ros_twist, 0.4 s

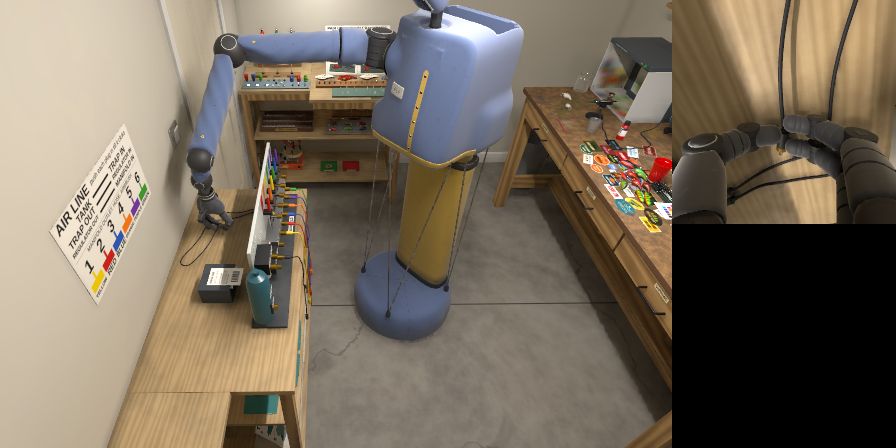R 833 -349 870, -8 -5 -100, 53 -85 0, 2, tips 0 -15 158, 15 8 160, -15 13 160. Base. Camera 1272 923 2076, -47 -56 -69, -77 64 0

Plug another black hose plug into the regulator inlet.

twist: {linear: {x: -0.001, y: 0.000, z: 0.018}, angular: {x: 0.00, y: 0.00, z: 0.00}}
gripper: {position: 0.000}
thumb: {thumb_x: 0.000, thumb_y: 0.000, thumb_z: 0.000}
index: {index_x: 0.000, index_y: 0.000, index_z: 0.000}
middle: {middle_x: 0.000, middle_y: 0.000, middle_z: 0.000}
cmd_vel: {linear: {x: 0.000, y: 0.000}, angular: {z: 0.000}}
